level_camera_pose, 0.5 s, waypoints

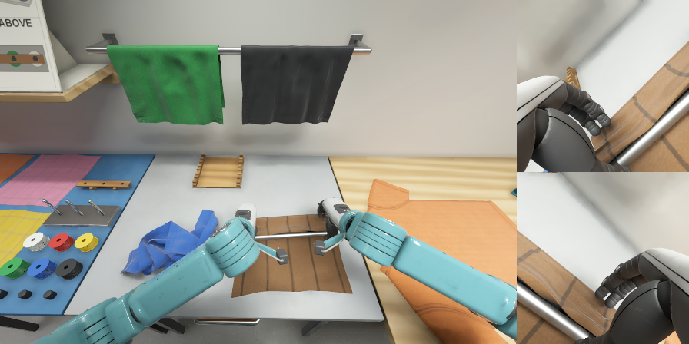R 183 494 287, 0 99 13, 0 -13 99, 51, tips 15 14 125, 21 79 126, 4 79 126. L -24 495 271, 0 99 12, -1 12 -99, 50, tips 15 -14 125, 21 -79 125, 4 -79 125. Base. Head 0 45. Camera 1290, 0 71 71, 100 0 0
R546624322500599513500487599051t500500500i500500500m500500500 L494624318500599512499512401050t500500500i500500500m500500500 B500500500 E500500

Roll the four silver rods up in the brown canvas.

R546626321500599514500486599050 L494626317500599514499514401050i499501499
